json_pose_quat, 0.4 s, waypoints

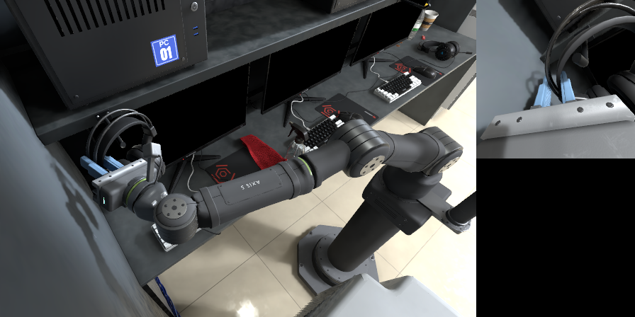R 410 831 445, 95 31 2, 30 -88 -36, 19. Camera -35 821 887, 48 -40 -78, -61 -79 3
{"arm": {"position": [0.410, 0.831, 0.445], "rotation": [0.243, -0.699, 0.018, -0.672], "gripper": 0.019}}

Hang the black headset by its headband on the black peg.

{"arm": {"position": [0.416, 0.832, 0.435], "rotation": [0.242, -0.698, 0.016, -0.674], "gripper": 0.000}}
